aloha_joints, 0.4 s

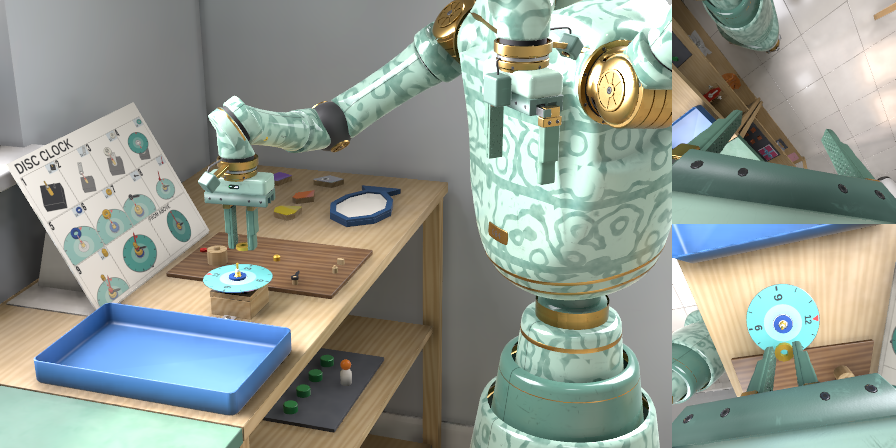R joints 54 32 -41 93 105 -139 -138, 520 -233 116, 0 1 -100, 77 -64 0, 24. L joints 17 141 2 126 163 -85 49, 335 339 394, 0 0 -100, 0 100 0, 110. Torso joints 291. Base. Camera 1063 1480 825, -36 -86 -36, -92 40 -3
[0.303, 2.454, 0.037, 2.203, 2.850, -1.479, 0.863, 1.00, 0.938, 0.551, -0.712, 1.628, 1.831, -2.424, -2.417, 0.22, 0.291, 0.000, 0.000, 0.000]

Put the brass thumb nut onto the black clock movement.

[0.303, 2.454, 0.037, 2.203, 2.851, -1.479, 0.863, 1.00, 0.954, 0.493, -0.699, 1.569, 1.797, -2.440, -2.659, 0.00, 0.291, 0.000, 0.000, 0.000]
